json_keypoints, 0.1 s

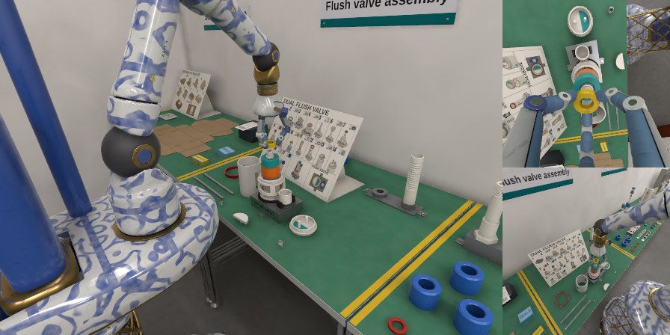R 477 69 237, 0 1 -100, -74 67 1, 32, tips 0 -24 146, 20 12 146, -20 13 146. Base. Camera -74 -606 593, 51 73 -45, 79 -60 -8
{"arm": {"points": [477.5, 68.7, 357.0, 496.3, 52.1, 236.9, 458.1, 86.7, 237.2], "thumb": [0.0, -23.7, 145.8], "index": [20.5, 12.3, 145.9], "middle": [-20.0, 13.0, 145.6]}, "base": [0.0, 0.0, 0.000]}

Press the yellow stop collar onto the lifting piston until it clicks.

{"arm": {"points": [476.9, 72.5, 349.8, 489.7, 61.6, 229.5, 462.5, 86.1, 230.0], "thumb": [0.0, 5.3, 129.7], "index": [-15.2, -8.6, 118.4], "middle": [16.4, -7.6, 117.8]}, "base": [0.1, 0.0, 0.000]}
